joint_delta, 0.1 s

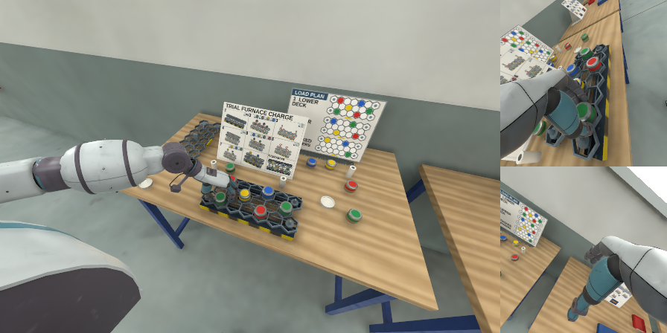R joints 17 107 18 90 105 -76 6, 565 -635 619, 0 0 -100, 100 0 0, 119, tips 21 -14 152, 30 130 154, 6 130 155. L joints 40 76 -51 123 80 -44 -22, 479 282 70, 0 0 -100, -50 87 0, 54, tips 21 -21 153, 34 -95 155, 9 -95 155. Torso joints 545. Base. Head 20 46. Camera 135 27 675, 65 24 -72, 34 -94 0

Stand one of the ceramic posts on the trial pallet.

Rt500500500 L500500500500500500500503t500502500i500499500m500499500 B500500500
